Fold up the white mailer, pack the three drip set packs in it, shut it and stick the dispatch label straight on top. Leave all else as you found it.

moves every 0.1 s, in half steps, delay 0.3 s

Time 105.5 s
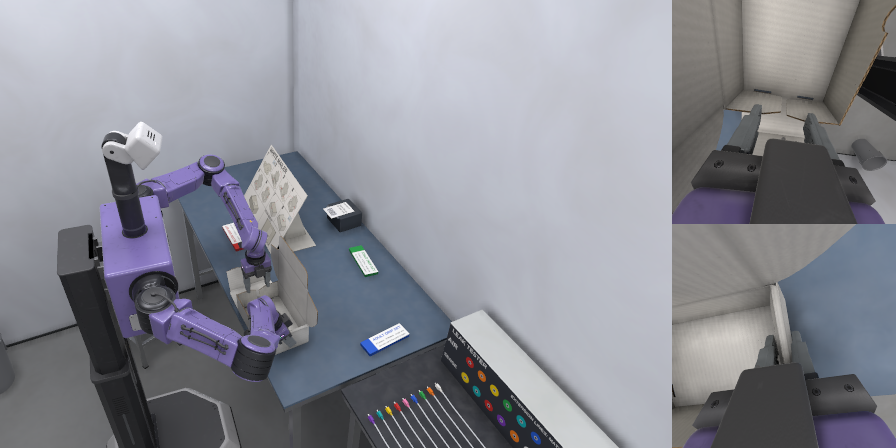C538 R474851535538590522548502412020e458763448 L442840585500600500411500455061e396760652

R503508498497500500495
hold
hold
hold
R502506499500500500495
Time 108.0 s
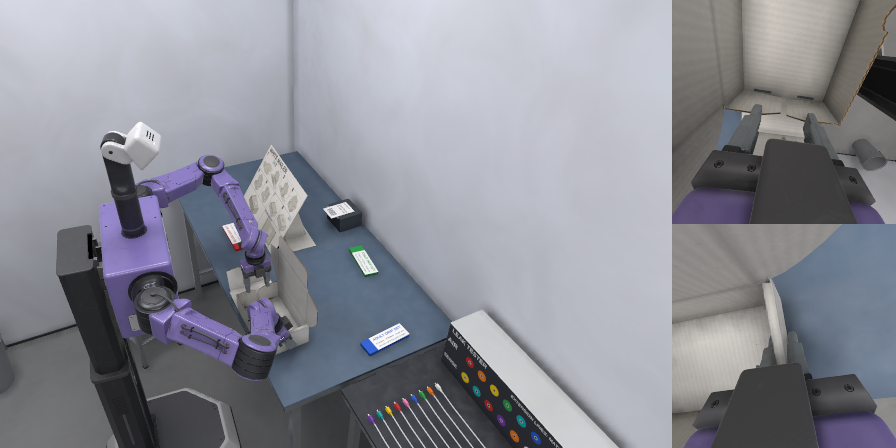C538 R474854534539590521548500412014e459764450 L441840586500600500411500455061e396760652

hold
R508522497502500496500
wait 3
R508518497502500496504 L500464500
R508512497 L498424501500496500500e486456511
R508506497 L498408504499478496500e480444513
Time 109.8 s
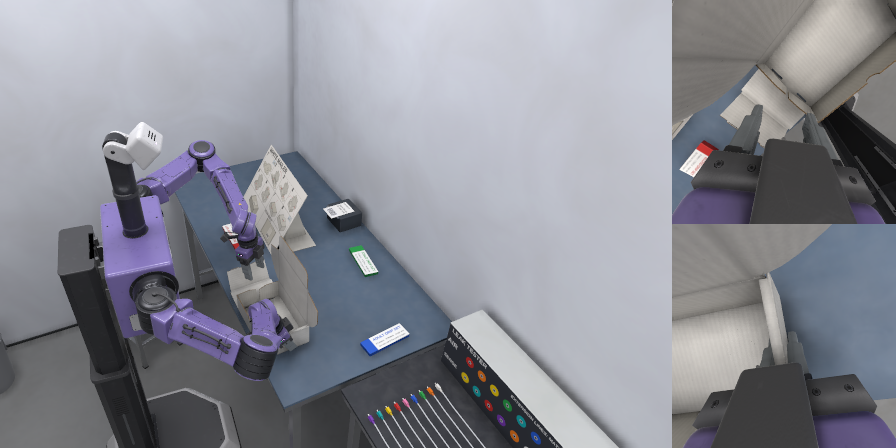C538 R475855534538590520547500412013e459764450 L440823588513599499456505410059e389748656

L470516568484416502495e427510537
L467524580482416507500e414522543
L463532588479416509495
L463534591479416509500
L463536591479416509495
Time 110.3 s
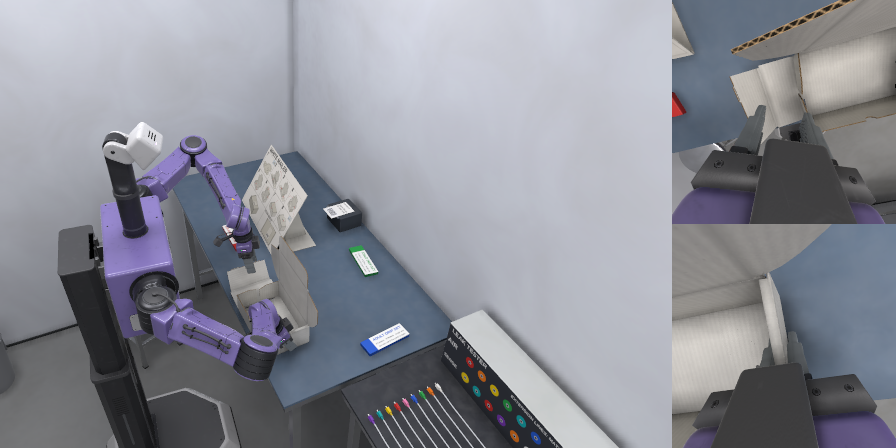C538 R475855534538590520547500412013e459764450 L436824596516599500510499400051e381746660

L463534588479416509500
L463538588481420508495
L464554583477436500500
L468572572474454490500
L482588535469474474500
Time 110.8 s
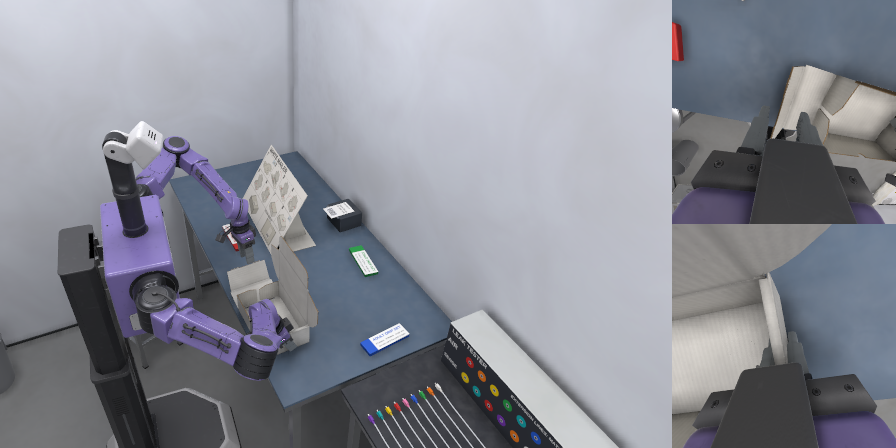C538 R475855534538590520547500412013e459764450 L429830613512599494560488421036e362751667

L501590494467488462509
L523564451464496452500
L540536425464500449505e485528497
L548518413463500450500
L549516414464500452504
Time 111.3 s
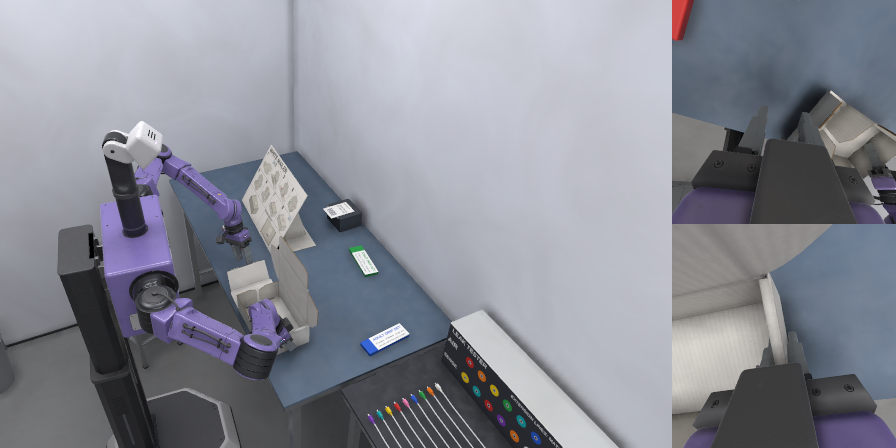C538 R475855534538590520547500412013e459764450 L426844622525595480575468442045e344758669

L549524427468500457500
L546528443472502461500
L534524460479502473500
R501502502 L523514474
L514502479494502492500
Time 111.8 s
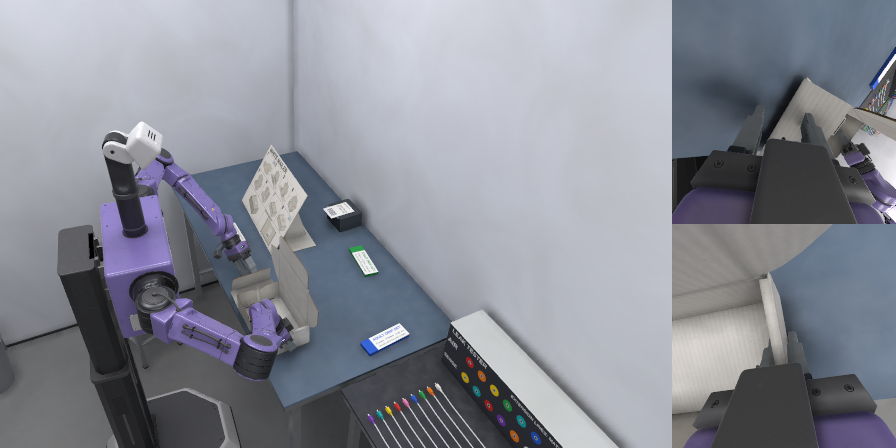C538 R475855534538591520547500412013e459764450 L434849608552577462561436454054e344763669

L515490478
L516478472500502497500
L518468468503504498500
L518458468505506496500
L517452466506508495497
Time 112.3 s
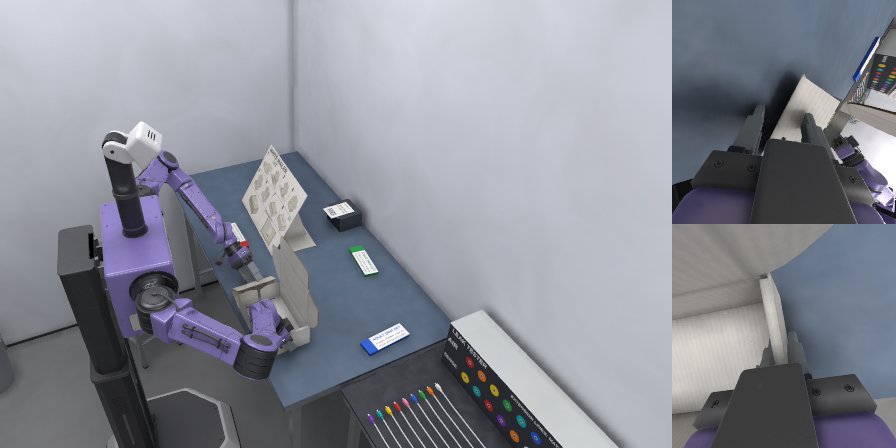C538 R475855534538591519547499412013e459764450 L438850603558568455554427458054e348767668

L517452463512512496500
L518456458519516495496
L521464453531522493500
L521472450543528494496
L524480450553530493500
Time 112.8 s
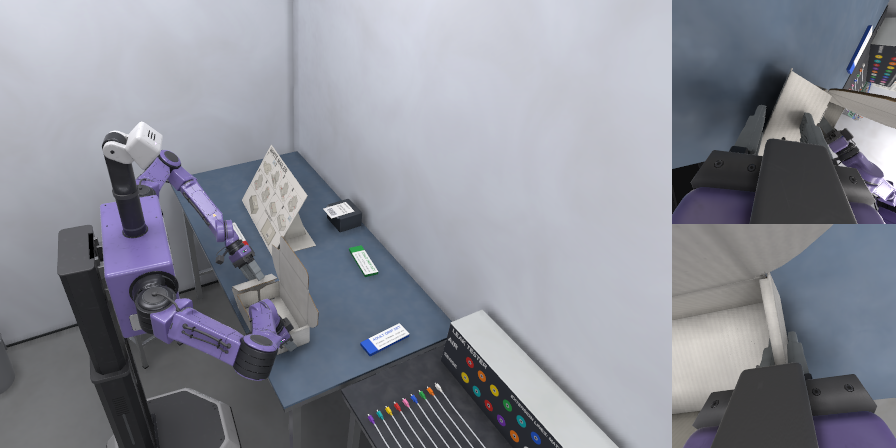C538 R475855534538591520547499412013e459764450 L441842597558568455550427453047e351766668

L524486453561530493500
L527492460565528492500
L528496468565524492500
L522496480551518493500
L514498489532510495497
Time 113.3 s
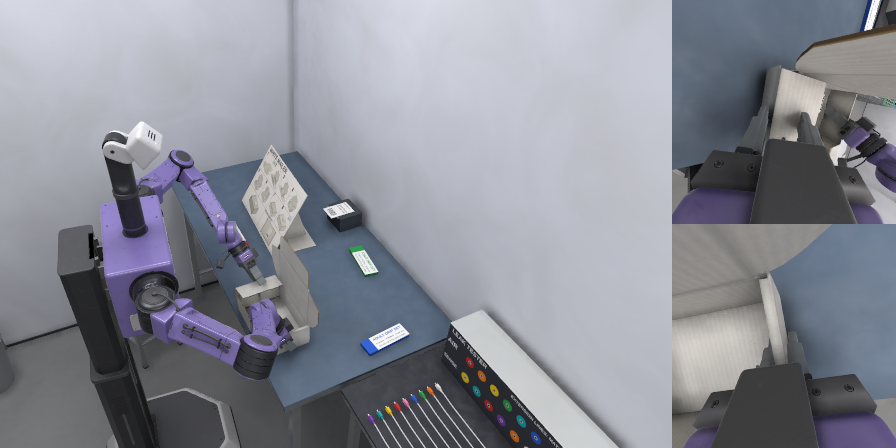C538 R475855534538591520547499412013e459764450 L445838588554578467537443426043e363765667

hold
hold
hold
hold
hold
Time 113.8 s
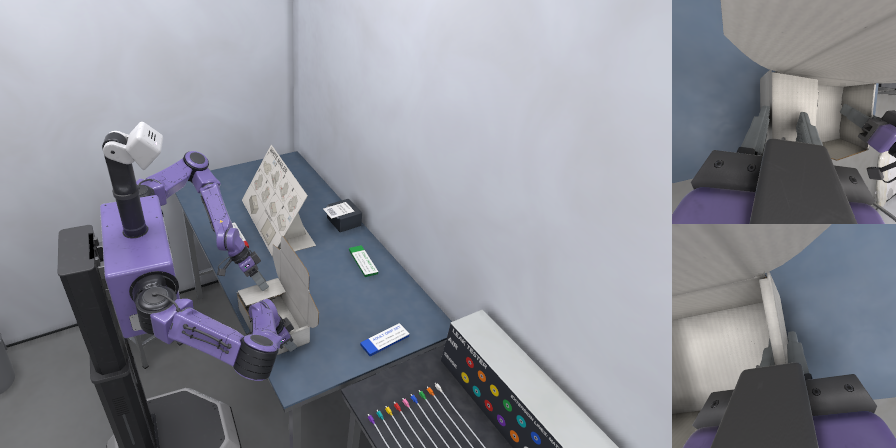C538 R475855534538591519547500412013e459764450 L448837585555582483528463411040e378763663

hold
L506512498513494507500
L508526497524488514497
L509538495532484518500
L505544496532484518495
L500546500530486515500
L495548504526486513497
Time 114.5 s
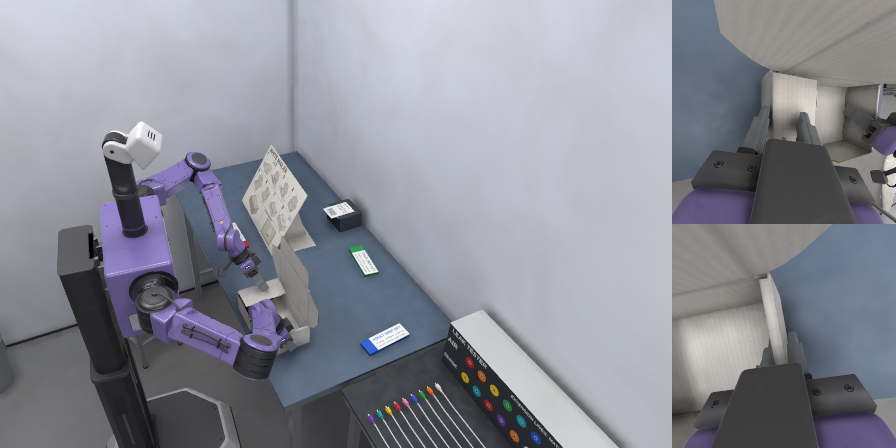C538 R475855534538591519547499412013e459764450 L448838585553584488530468410039e382763661

L494548505523488513500e549522459
L493548508520490512495
L493542511519490511500
L491542515516490510495
L491530515513492507500
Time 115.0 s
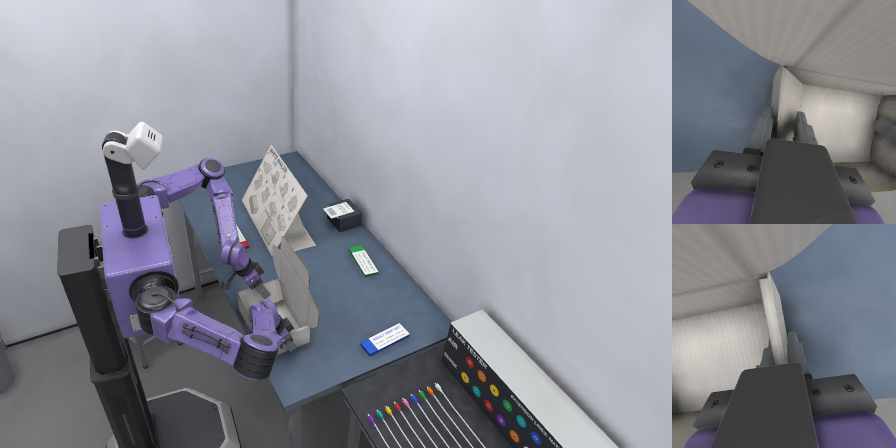C538 R475855534537591519547500412013e459764450 L448846585545589509541488410032e396764652

L494524512508496507495
hold
L499510506501500502495
hold
L500504503501500502495
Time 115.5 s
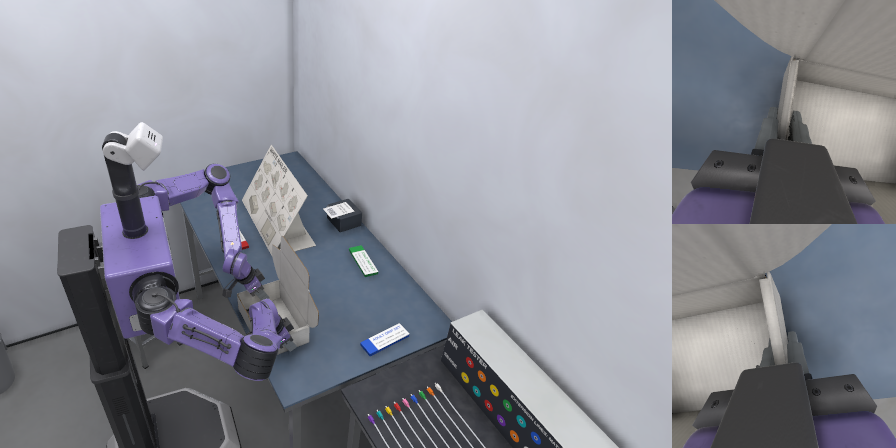C538 R475855534537591519547500412013e459764450 L447851586539590520546499411019e400767647

hold
hold
hold
L501504502500500500495
hold
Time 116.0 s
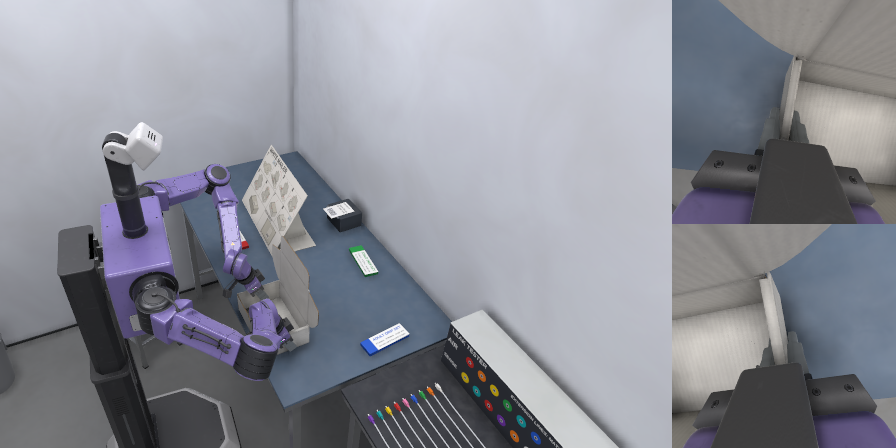C538 R475855534537591519547500412013e459764450 L447852587539590520546500411015e400767647

L500504500500500500504
hold
hold
hold
hold
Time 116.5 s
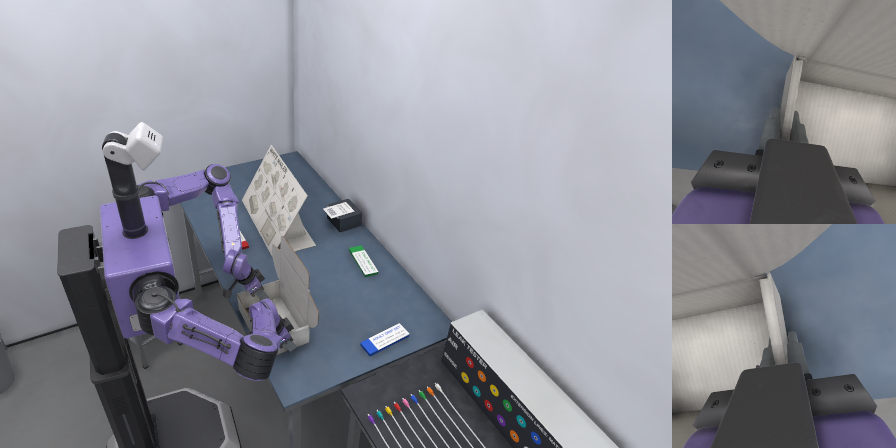C538 R475855534537591519547500412013e459764450 L447852587539590520547500412014e400767647

hold
L500512500500500500504
L500522500
L500530500
L500538500
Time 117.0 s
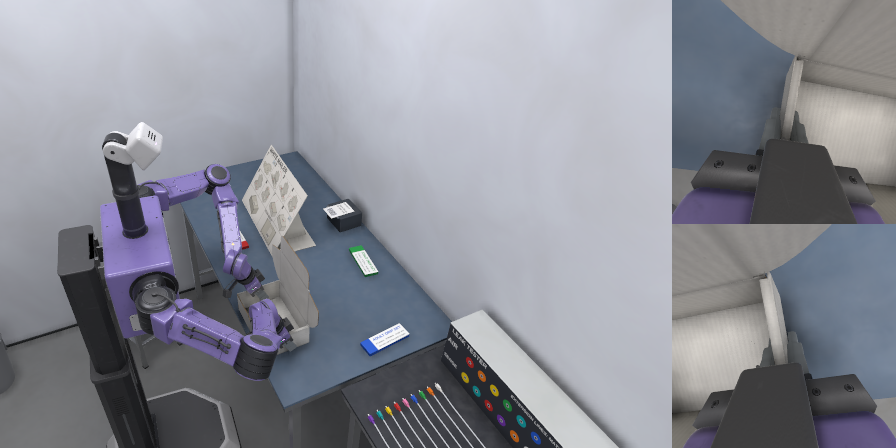C538 R475855534537591519547500412013e459764450 L447852587539590520547500412013e400767647

hold
hold
L498536501
hold
hold
